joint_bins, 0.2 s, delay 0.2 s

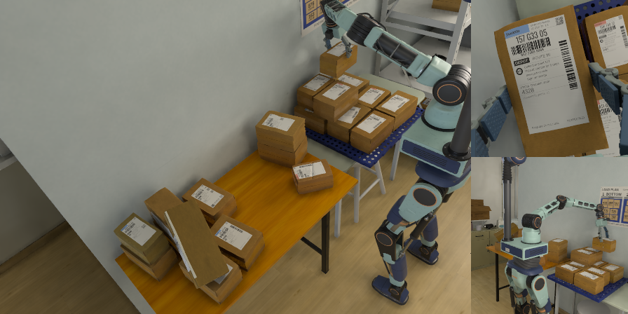R joints -11 66 -61 59 39 70 56, 658 -241 1055, 1 -31 -95, -100 0 -1, 102. Torso joints 450. Base. Camera -332 1180 2027, 60 -41 -68, -67 -72 -16

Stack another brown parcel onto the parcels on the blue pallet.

128 128 128 128 128 128 128 179 128 128 114 128
